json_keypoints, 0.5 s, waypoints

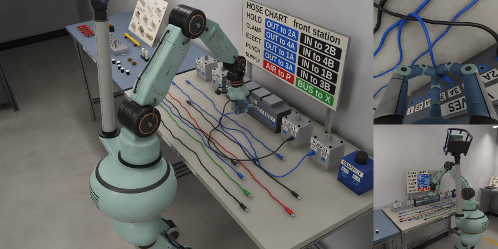R 489 96 45, 12 -3 -99, 93 36 10, 0, tips 0 -7 132, 10 3 134, -6 2 133. Base. Camera -385 -1133 1004, 36 75 -56, 88 -48 -7
{"arm": {"points": [474.6, 99.1, 163.8, 479.7, 92.4, 43.7, 498.2, 99.5, 45.7], "thumb": [0.0, -6.8, 132.3], "index": [10.0, 3.2, 133.9], "middle": [-5.6, 2.2, 133.3]}, "base": [0.0, 0.0, 0.000]}

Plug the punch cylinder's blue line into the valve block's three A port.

{"arm": {"points": [489.4, 97.0, 160.7, 489.5, 89.8, 40.3, 511.8, 97.7, 42.2], "thumb": [0.0, 4.3, 123.2], "index": [-9.3, -5.4, 117.4], "middle": [12.1, -7.2, 116.4]}, "base": [0.1, 0.0, 0.000]}
